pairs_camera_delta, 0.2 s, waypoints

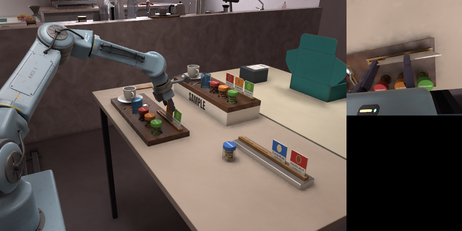R -3 -30 1140, 34 77 54, 46 37 -81, 57. Base. Camera 542, 0 -91 -42

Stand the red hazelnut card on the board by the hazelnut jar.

position x=+2 y=-10 z=-4 rotation rx=+0.1 ry=+0.0 rz=+0.1 grip=+11 | base forward=+0 left=+0 turn_left=+0.0
